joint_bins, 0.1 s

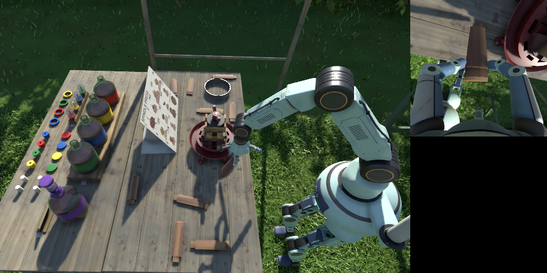R joints 16 33 106 -2 36 89, 453 -146 165, -3 -5 -100, -23 -97 5, 98, tips 0 -33 145, 21 13 146, -98 57 127. Torso joints 300. Base. Camera 602 507 1165, 0 -61 -79, -100 -4 3

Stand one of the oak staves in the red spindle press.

128 129 123 128 134 119 149 128 128 128 128 128 128 128 128 128 128 128 128 128
